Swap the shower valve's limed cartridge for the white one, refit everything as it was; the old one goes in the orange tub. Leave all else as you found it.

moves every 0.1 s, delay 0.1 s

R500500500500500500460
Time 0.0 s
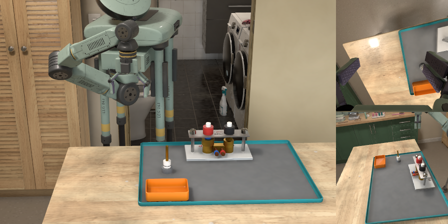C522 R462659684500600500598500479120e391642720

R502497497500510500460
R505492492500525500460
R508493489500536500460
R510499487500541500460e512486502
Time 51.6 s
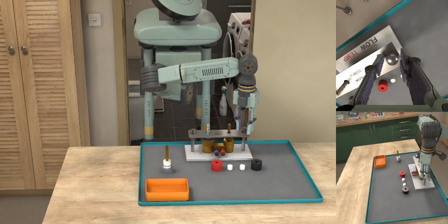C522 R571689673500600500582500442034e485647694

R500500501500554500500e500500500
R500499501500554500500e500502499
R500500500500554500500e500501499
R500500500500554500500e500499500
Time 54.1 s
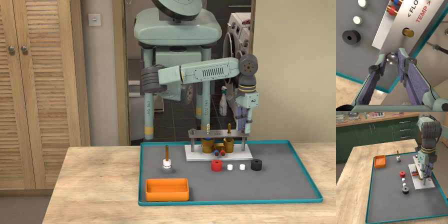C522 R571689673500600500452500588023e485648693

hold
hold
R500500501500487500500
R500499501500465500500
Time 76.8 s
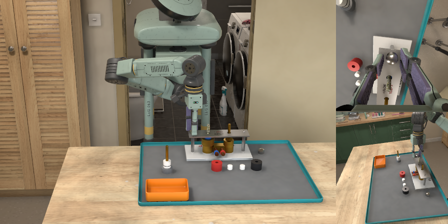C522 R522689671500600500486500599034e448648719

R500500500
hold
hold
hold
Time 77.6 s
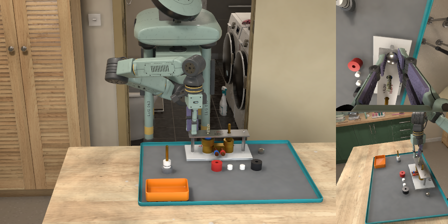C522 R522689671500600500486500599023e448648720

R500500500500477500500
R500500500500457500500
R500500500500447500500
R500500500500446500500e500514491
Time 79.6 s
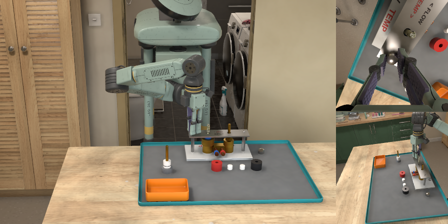C522 R522689671500600500561500421022e447656714

R500500501501445500500e500499500
R500500501500445500500e500498501
R500500501500446500500e500497502
R500500501501450500500e501500499
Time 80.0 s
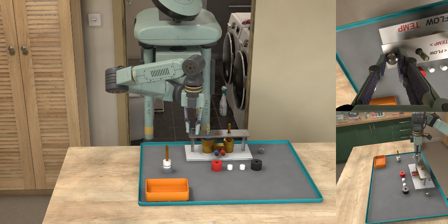C522 R522689671500600499600500502022e447655715

R500500501501468500500
R500500501500490500500
hold
hold
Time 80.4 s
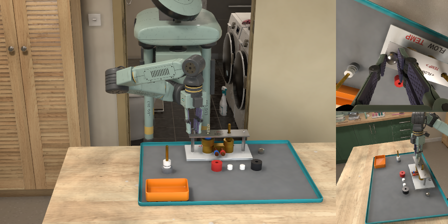C522 R522689671500600500592500539022e447656714

R500500501500500500511
hold
hold
hold
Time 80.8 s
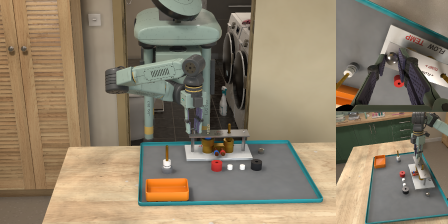C522 R522688672500600499592500540033e447656714

R499500499501513500500
R499500500501535500500
R500500500500550500500e501475515
R500500500500553500500
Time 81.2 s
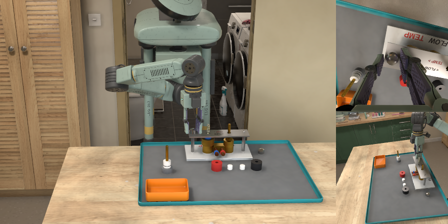C522 R522689671500600500600500505033e447650718

R500499500500554500500e501487508
R500500500500553500500e500502499
R500501500500553500500e500500501
R500500500500554500500e500499501
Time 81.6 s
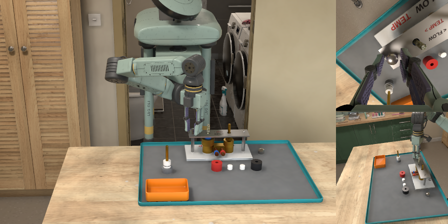C522 R522689671500600500578500438033e448648719

R500499501500554500500e499503498
R500500500500553500500e500499501
R500500500500555500500e501498501
R500500501500554500500e500503498
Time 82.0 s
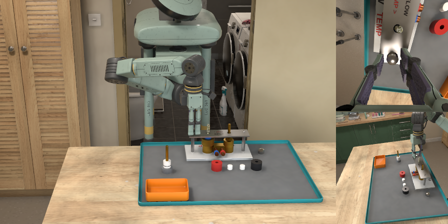C522 R522689672500600500508500400033e448647720

R500500500500554500500e500499500
R500500500500554500500e501498501
R501500500500554500500e500503498
R501500500500554500500e500500500
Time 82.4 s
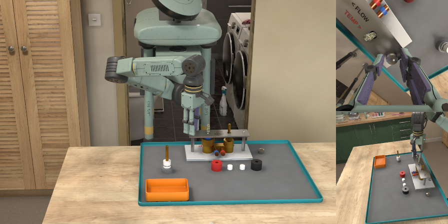C522 R522688672500600500431500427033e448647720

R500500500500553500500e500498501
R500500500500554500500e500503498
R500500499500555500500e500500500
R500500499500555500500e501498501
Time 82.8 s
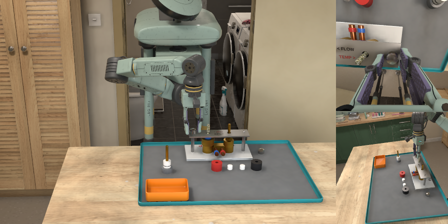C522 R522688672500600500400500501033e448648720

R500500500500555500500e500502498
R500500500500553500500e500499500
R500500500500554500500e501498501
R500500500500555500500e500503498
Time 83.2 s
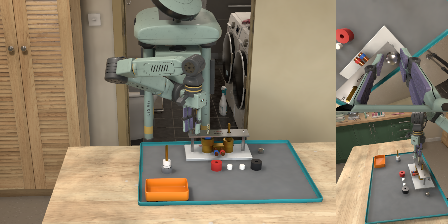C522 R522689671500600500441500581033e448647720

R500500500500542500500e500503498
R500500500500519500500
R500500500500505500500
hold
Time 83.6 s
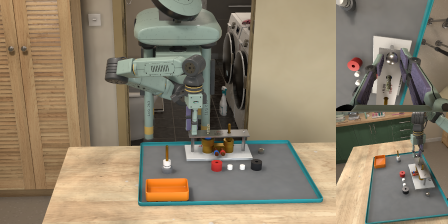C522 R522689672500600500486500599033e448647720

R500500500500500500466
hold
hold
hold
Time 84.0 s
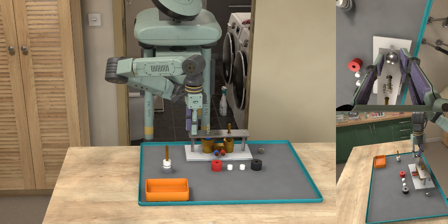C522 R522689672500600500487500599030e448647720

hold
hold
hold
hold
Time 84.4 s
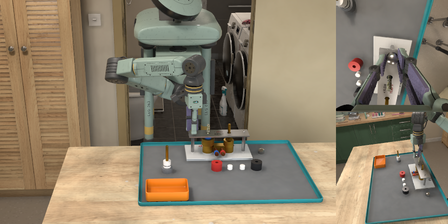C522 R522689671500600500486500599023e448647720

R500500501501487500500
R500500501500465500500
R500500501500450500500e499525484
R500500501501446500500e500521486
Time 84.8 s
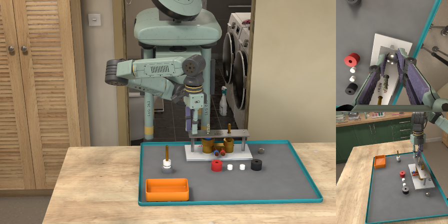C522 R522689671500600499463501593022e447650718

R500499501501445500500e501510493
R500499501500446500500e501499500
R500499501500446500500e500502499
R500499501500446500500e501500499
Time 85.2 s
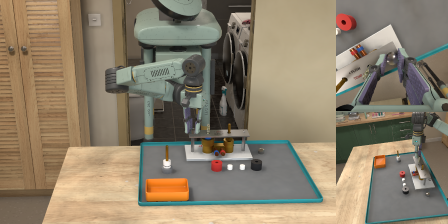C522 R522688671500600500406500535022e447656715

R500499501500444500500e500495503
R500499501500446500500e500498501
R500499500500447500500e501499500
R500499500500445500500e500500500
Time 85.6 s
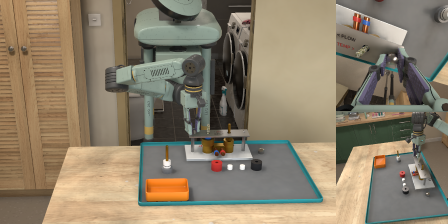C522 R522688672500600500416500446022e447655715

R500499500500446500500e500502498
R500499500500445500500e500499500
R500499500499446500500e500502499
R500498500499445500500e500501500
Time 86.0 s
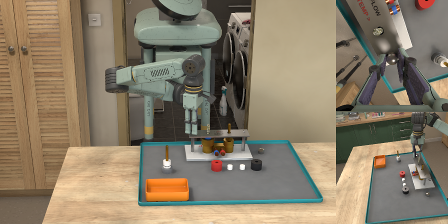C522 R522688672500600500472500404022e447655715

R500498500500446500500e500499500
R500498500500445500500e500498501
R500498500499445500500e500496503
R500498500500446500500e500498501
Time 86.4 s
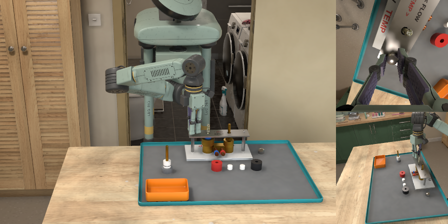C522 R522688671500600500553500415022e447656714

R500498500500445500500e500501499
R500498500500445499500e500499501
R500499500500445500500e500502499
R500500500500445500500e500501499
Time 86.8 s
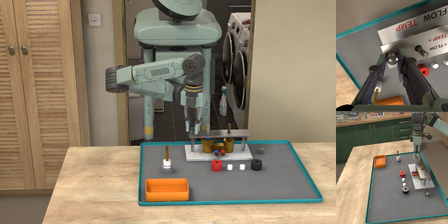C522 R522688671500600500598500481022e448655715

R501500500500457500500e500501499
R500500500500481500500
hold
hold
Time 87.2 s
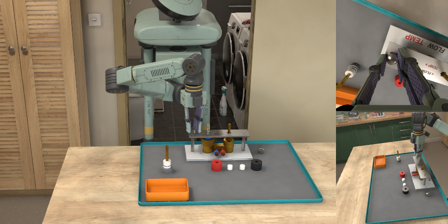C522 R522688671500600500592500539022e448656714

R500493500500500500500
R500488500
R500491500
R500497500
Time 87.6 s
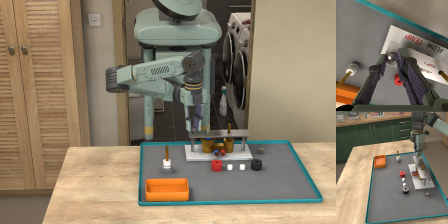C522 R522685671500600500592500539022e448655714

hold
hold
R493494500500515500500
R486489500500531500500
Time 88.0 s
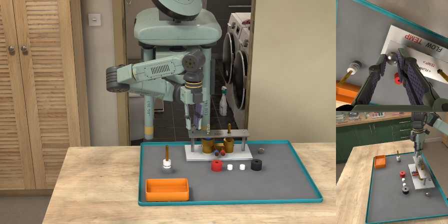C522 R521684671500600500595500531022e448653715

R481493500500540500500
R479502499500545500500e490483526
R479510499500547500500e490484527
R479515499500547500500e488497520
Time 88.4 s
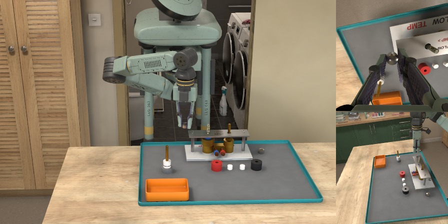C522 R513683671500600500597500474022e445648723

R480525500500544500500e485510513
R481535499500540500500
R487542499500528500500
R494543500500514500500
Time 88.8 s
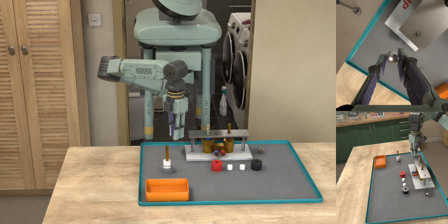C522 R504696671500600500563500422024e439649730

R498536501500505500500
R500525500
R500515500
R500510500500500500517
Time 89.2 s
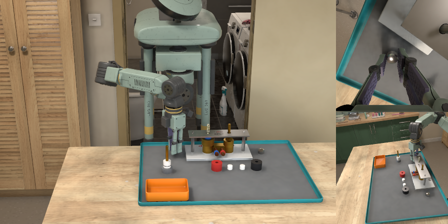C522 R504710671500600500557500418023e436655731

R499506500
hold
hold
hold
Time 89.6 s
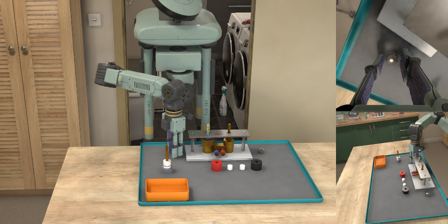C522 R504712671500600500557500418038e436656731

hold
hold
hold
R500485500
R500470500
